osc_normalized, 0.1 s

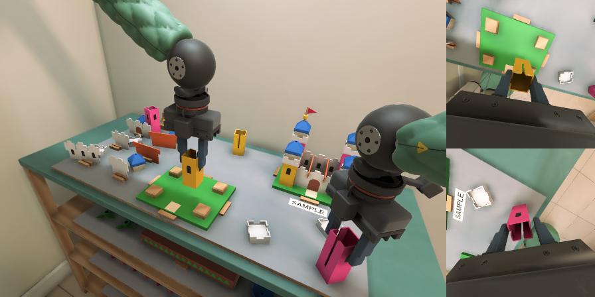R 600 -480 103, 0 0 -100, -76 -65 0, 53. L 627 -146 149, 0 1 -100, 8 -100 -1, 36. Base. Camera 258 -398 441, 78 37 -51, 46 -89 5

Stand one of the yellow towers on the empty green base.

[-0.002, -0.002, 0.000, 0.000, 0.000, 0.000, 0.04, -0.047, -0.072, -0.038, -0.005, 0.000, -0.027, 0.38, 0.000, 0.000, 0.000]
